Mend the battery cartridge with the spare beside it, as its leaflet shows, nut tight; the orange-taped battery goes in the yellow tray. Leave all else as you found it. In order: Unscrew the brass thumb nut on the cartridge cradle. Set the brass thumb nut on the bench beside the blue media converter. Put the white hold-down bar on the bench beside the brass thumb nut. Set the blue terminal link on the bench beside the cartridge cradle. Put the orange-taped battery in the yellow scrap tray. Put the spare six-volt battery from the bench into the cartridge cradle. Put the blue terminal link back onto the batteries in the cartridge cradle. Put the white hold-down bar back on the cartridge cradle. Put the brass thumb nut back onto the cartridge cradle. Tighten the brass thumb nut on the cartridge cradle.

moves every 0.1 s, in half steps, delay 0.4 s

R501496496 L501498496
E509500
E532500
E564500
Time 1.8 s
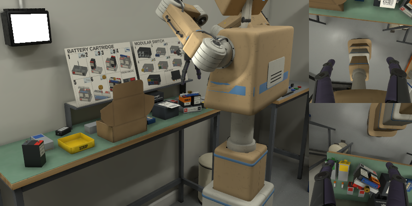C517 R585609697500600500438500422126t500426646i500574647e629505692 L541583619500600500562500578126t500575646i500426647e515501572

E597499
E624499
E639499
E641499
E629499
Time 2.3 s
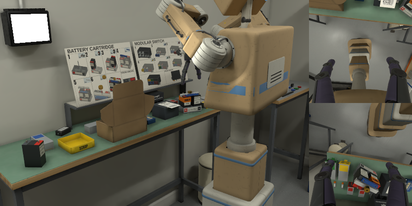C517 R585609697500600500438500422126t500426646i500574647e629505692 L542583619500600500562500578126t500575646i500426647e515501572

E604500
E569500
hold
hold
hold
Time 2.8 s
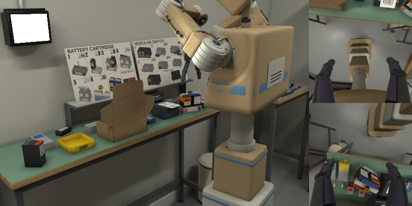C517 R585609697500600500438500422126t500426646i500574647e629505692 L542583619500600500562500578126t500575646i500426647e515501572

hold
hold
hold
hold
B501497498
B503490494
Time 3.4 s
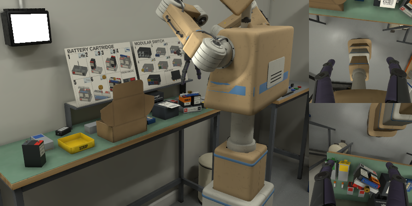C517 R585609697500600500438500422126t500426646i500574647e629505692 L542583619500600500562500578126t500575646i500426647e515501572

B506480489
B510470483
B513461477
B514454473
B516447470
B518440465
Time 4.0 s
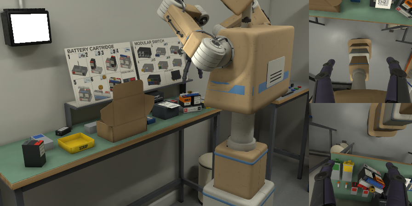C517 R590609702500600500436500423126t500426646i500574647e633505696 L545583625500600500564500577126t500575646i500426647e517501578

B519438463
B519436462
B519436463
B518437464
B517441466
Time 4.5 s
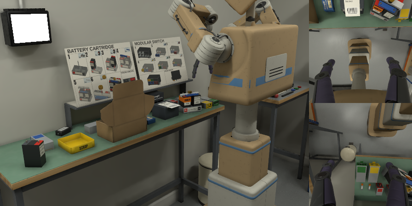C517 R617609729500600500427500431126t500426646i500574647e657505716 L563583658500600500573500569126t500575646i500426647e529501611

B516445468
B515452472
B513459476
B510468481
B508476486
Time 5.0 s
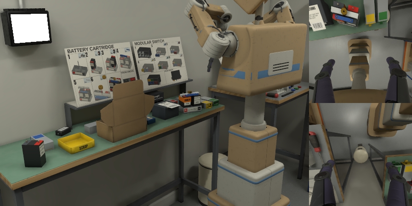C517 R650609754500600500420500441126t500426646i500574647e691505738 L588583690500600500580500559126t500575646i500426647e549501652

B504487493
hold
R497496495
hold
hold
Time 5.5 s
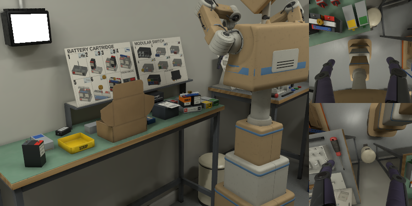C517 R674609769500600500415500448126t500426646i500574647e712505749 L606583711500600500585500552126t500575646i500426647e564501675

hold
L502498499
hold
hold
hold
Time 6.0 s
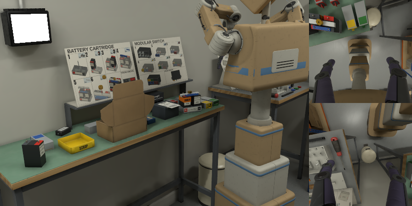C517 R674609769500600500415500448126t500426646i500574647e714505750 L606583711500600500585500552126t500575646i500426647e566501676

hold
L477508497500514500500t500489500i500511500e489492493
L452518499500526500500t500488500i500512500e469490488
L436522499502532499500t500489500i500511500
L432524499502536499500t500492499i500510499
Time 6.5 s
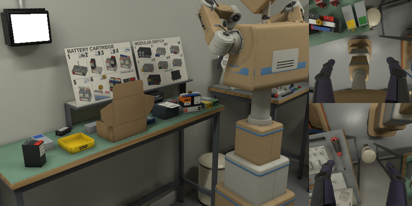C517 R674609769500600500415500448126t500426646i500574647e714505750 L606583711500600500585500552126t500575646i500426647e565501676

L432526499500540500500t500494500i500511500
L433526501501540502500t500494500i500511500
L433524501501538502500t500494500i500512500
L432524499500538500500t500493500i500512500e458518493
L433526498500538500500t500493500i500512500
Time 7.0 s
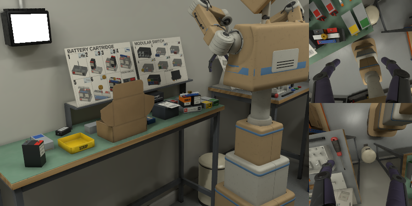C517 R674609769500600500415500448126t500426646i500574647e714505750 L592589711500600500596500527101t500560646i500442647e557500674

L432526499501538502500t500492500i500512500
L432524499501538502500t500492500i500512500
L432524499500538500500t500492500i500512500
L433526501500538500500t500492500i500510500
L437530501501538502500t500490500i500505500
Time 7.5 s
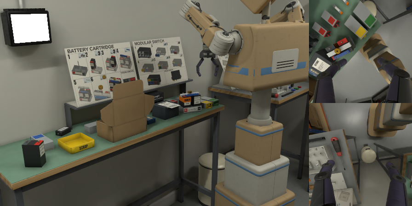C517 R674609770500600500415500448126t500426646i500574647e714505750 L574596712500600500600500491074t500550646i500459647e545504671

L446538500501532502500t500488500i500504500
L457546498500524500500t500488500
L475546497502514499500t500491498i500517495
L489538497t500496500i500501500
L498520497
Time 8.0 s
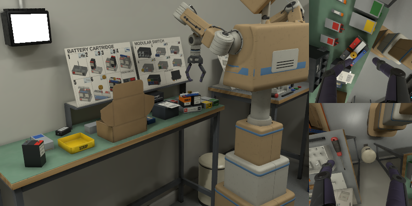C517 R674609770500600500415500448126t500426646i500574647e714505750 L556605713500600500590500457047t500536646i500472647e537507668

Lt500500501
L500498496
hold
hold
hold
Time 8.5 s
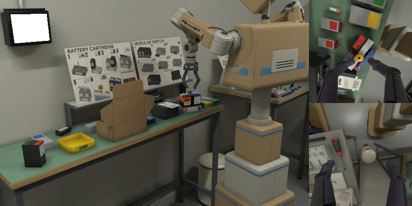C517 R674609770500600500415500448126t500426646i500574647e714505750 L552614713500600500586500449033t500526646i500477646e534513669

hold
hold
hold
L500496496
L499496494
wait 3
L495512496
L492526495
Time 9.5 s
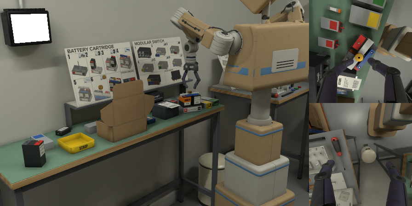C517 R674609770500600500415500448126t500426646i500574647e714505750 L552614713500600500586500450034t500526646i500475647e534513669

L492528495
L495522496
L498512497
hold
hold
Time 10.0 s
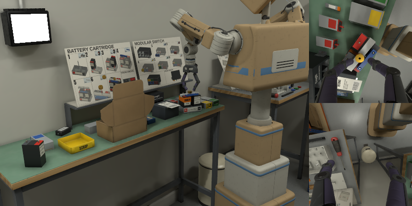C517 R674609770500600500415500448126t500426646i500574647e714505750 L550618712500600500586500450034t500526646i500475647e533515669

hold
Lt500495500i500505500
hold
Lt500495500i500505500
Lt500495500i500505500
Lt500495500i500505500
Lt500499500i500505500
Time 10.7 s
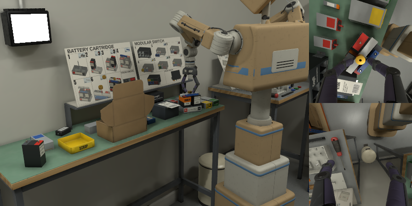C517 R674609769500600500415500448126t500426646i500574647e714505750 L550620712500600500586500450033t500525646i500475647e533517670

Lt500491496i500513495
Lt500475488i500535481
Lt500462477i500550462
Lt500460473i500552456
L502496499500476500500i500552457
L502496499500432500500
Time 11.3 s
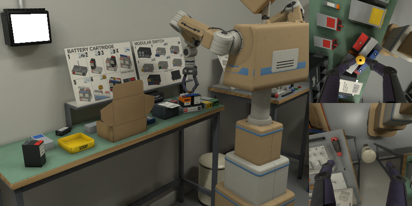C517 R674609769500600500415500448126t500426646i500574647e714505750 L550620712500600500586500450021t500520646i500482647e533517670

L501496502500400500500t500462475
L501496502501390502500
L498496501503390501500
L496496500502388499500
L494496501500386500500
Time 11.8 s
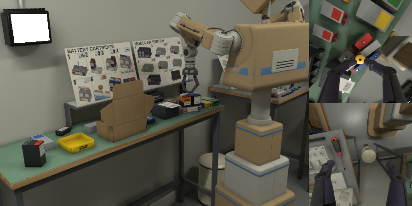C517 R674609769500600500415500448126t500426646i500574647e714505750 L550621712500600500598500480016t500516645i500484646e532519670

L493496500501386502500e496514500
L492496498501388502500
L491496496501386502500
L488496496500386500500
L490496495500388500500e497508499
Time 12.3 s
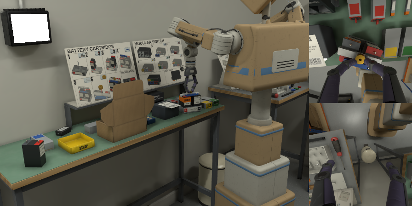C517 R674609770500600500415500448126t500426646i500574647e714505750 L551620712501600499569500573016t500516645i500484646e529525670

L490496492498386501500e501502502
L492498491499388503500e505500504
L494498490498386501500e505500504
L494498490500388500500e500500500
L493498488500386500500e500500500
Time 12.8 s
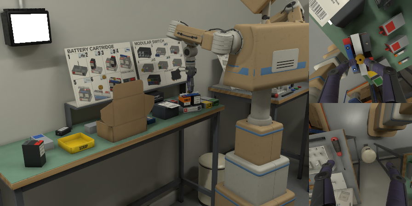C517 R674609770500600500415500448126t500426646i500574647e714505750 L551620713501600500473500596016t500516645i500484646e527528669

L493498488498388501500e505500504
L494498490498390501500e505500504
L497498490498390501500e501502502
L497498490497386499500e501502502
L499498491499388498500e505500504
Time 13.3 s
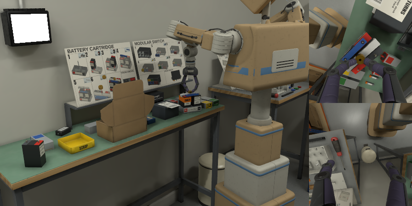C517 R674609770500600500415500448126t500426646i500574647e714505750 L551620713501600501403500526016t500516645i500483646e527528669

L500498493500386500500e505500504
L502498492500390500500
L505498492499388498500e506504506
L506498494499388498500e506504506
L506496494500390500500e502506503
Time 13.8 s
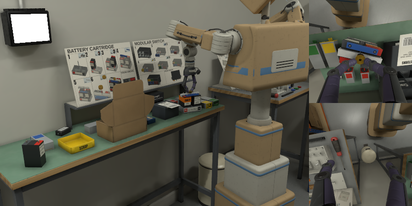C517 R674609770500600500415500448126t500426646i500574647e714505750 L550620713500600500421500438016t500516645i500483646e527528669

L506496494500390500500e501502502
L509496495499412498500e506504506
L509496495499456498500
hold
hold
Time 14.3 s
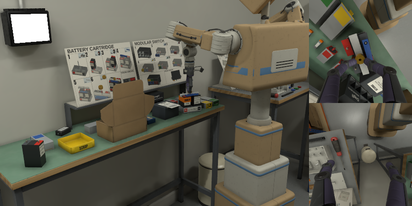C517 R674609769500600500415500448126t500426646i500574647e714505750 L549620713499600501512501401016t500516645i500483646e527529669

L508496498500506500500t500471484i500544471
L508496498500510500500t500489496i500518494
L507496496499512498500t500501500i500499500
L507496496499520498500t500503500i500498500
L505498497500550500500t500505500i500497499
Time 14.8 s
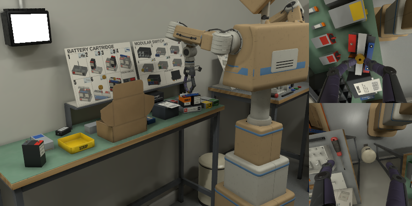C517 R674609769500600500415500448126t500426646i500574647e714505750 L549620712499600500550500413016t500516644i500483646e527529669

L503498498500586500500t500507500i500497499
L501498497500602500500t500506501i500497499e509480504
L501496497500604500500
L498496497500604500500i500499500
L498498497500606500500
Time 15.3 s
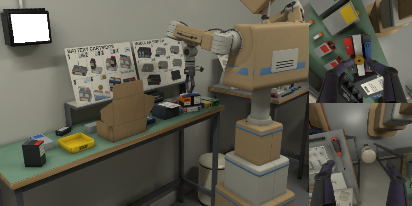C517 R674609769500600500415500448126t500426646i500574647e714505750 L550620712499600500530500405024t500519645i500478647e527528669

L501498497500604500500e511480503
L501498497500604500500
L500498496500602500500
L500498496500604500500
L499496498500606500500e507494503
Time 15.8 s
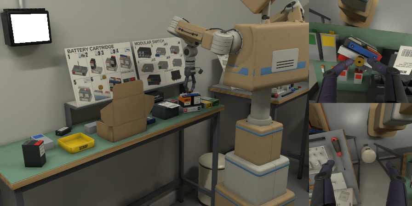C517 R674609770500600500415500448126t500426646i500574647e714505750 L550620713500600500431500428033t500525646i500475646e529524669

L498496497500606500500e502504503
L500498496500602500500
L500498496500602500500e502506503
L501498497500604500500
L499498498500606500500e502504503
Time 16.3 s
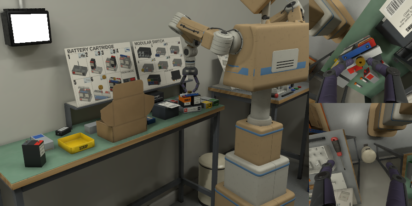C517 R674609769500600500415500448126t500426646i500574647e714505750 L550620713500600500401500517033t500525646i500475646e531519670

L499496498501604502500
L500498496501604502500e501504502
L500498496500604500500
L500498496500602500500e498506501
L501496497500602500500
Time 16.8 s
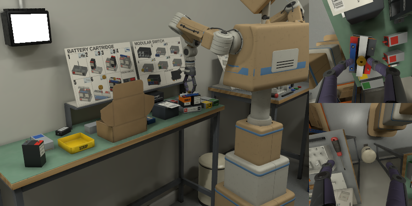C517 R674609770500600500415500448126t500426646i500574647e714505750 L550620713500600500450500586033t500525646i500475646e532519670

L501498497500602500500e501502502
L499498498500606500500
L498498497500604500500e498506501
L500498496500604500500
L500498496500602500500e501504502
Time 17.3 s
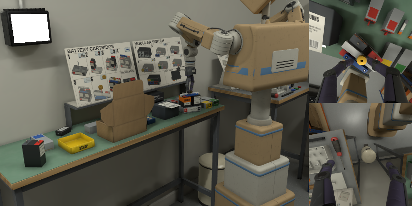C517 R674609769500600500415500448126t500426646i500574647e714505750 L550620712500600500551500586033t500525646i500475646e532519670

L501496497500602500500
L501498497500604500500
L499498498500606500500
L498498497500598500500
L500496496500558500500
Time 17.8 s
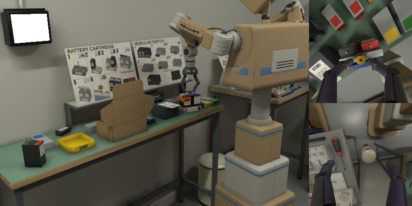C517 R674609770500600500415500448126t500426646i500574647e714505750 L550620712500600500600500506033t500525646i500475646e532519670

L500496496502522499500
hold
hold
Lt500496500i500504500
L501498497
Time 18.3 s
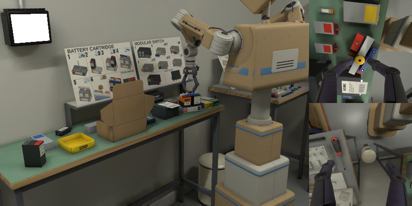C517 R674609770500600500415500448126t500426646i500574647e714505750 L550620712500600500576500436033t500525646i500475646e535515671

Lt500496500
Lt500496500i500504500
Lt500496500i500499500
Lt500496500
Lt500501500i500500501
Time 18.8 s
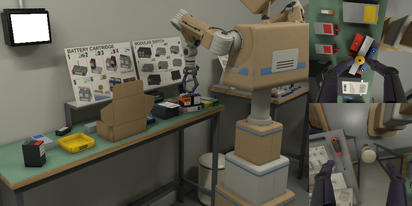C517 R674609770500600500415500448126t500426646i500574647e714505750 L550620712500600501576500435027t500521646i500478646e534515670

Lt500486494i500522492
Lt500476488i500537482
Lt500481491i500529486
L501498497500492500500t500481492i500529487
L501498497500456500500t500479490i500532484
L501498497500418500500t500478489i500533483
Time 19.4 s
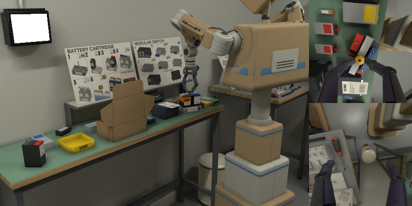C517 R674609770500600500415500448126t500426646i500574647e714505750 L550620712500600500576500435020t500517645i500480646e534515670

L499498498500400500500t500474487i500538479
L499498498500396500500t500471484i500542474
L497498499500394500500t500467480i500546469
L497498499500392500500t500464476i500549463
L496498498501394502500t500462474i500551460
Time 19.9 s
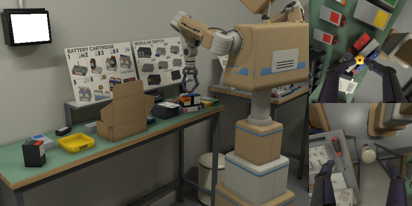C517 R674609769500600500415500448126t500426646i500574647e714505750 L550620712500600500596500471018t500516645i500481646e533517670

L493498497501394502500
L493498497501392502500t500463476
L493504497500394500500t500467478e497518502
L492504495500392500500
L492504495498392501500
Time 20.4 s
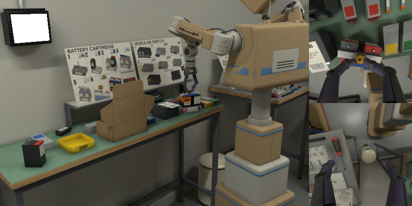C517 R674609769500600500415500448126t500426646i500574647e714505750 L551619712500600500577500564010t500512643i500485645e530523670

L491504494498394501500e499512503
L490504492499396503500e502506503
L491504489499394503500e502508503
L491504489498392501500e506504506
L493504488496394500500e506502506
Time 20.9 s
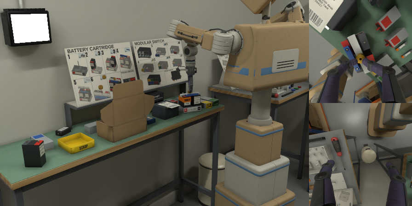C517 R674609770500600500415500448126t500426646i500574647e714505750 L551619713501600500498500600010t500512643i500485645e527527669

L492504486496394500500e506502506
L493506485496396500500e502506503
L495506484497392499500e506504506
L497506483497392499500e502508503
L500506484497394499500e506504506
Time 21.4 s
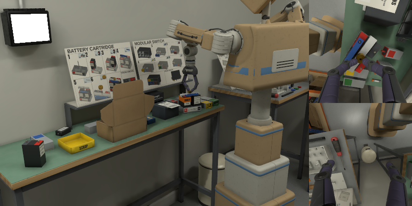C517 R674609770500600500415500448126t500426646i500574647e714505750 L551619714501600502415500553010t500512643i500486645e527528669

L501506486496394498500e507508507
L502506487496396498500e507506507
L502506487496394498500e503510505
L504506488498394497500e502508503
L504506488499394498500e502506503
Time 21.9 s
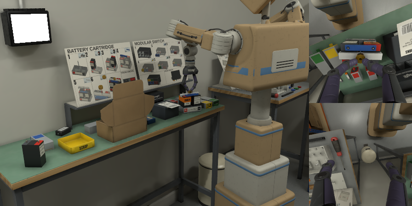C517 R674609769500600500415500448126t500426646i500574647e714505750 L550619714499600502414500450010t500512643i500485645e527527668

L507506489499394498500e503512505
L508506490498394497500e500520504
L507506493500402496500
L507506493501440497500
L507506496499476498500
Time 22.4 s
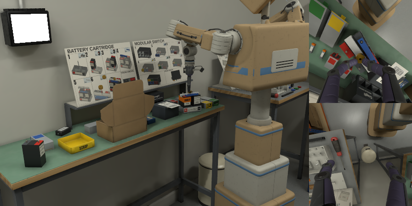C517 R674609769500600500415500448126t500426646i500574647e714505750 L549619713499600501495501400010t500512643i500485645e527527669

L507506496499496498500
hold
hold
L507506496499508498500t500468478i500548461
L507506496499512498500t500476487i500539475
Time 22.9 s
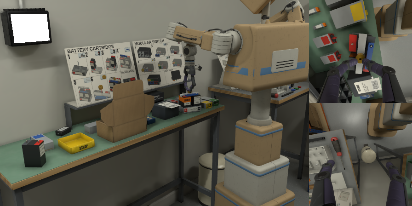C517 R674609769500600500415500448126t500426646i500574647e714505750 L549619713499600500550500414010t500512643i500485645e527530669

L507506496501514497500t500496498i500514494
L507506496501520497500t500511503i500493501
L507506496500552500500t500514503i500490502
L507506496500586500500t500517504i500488503
L503504493499604498500t500517504i500490502e510484505
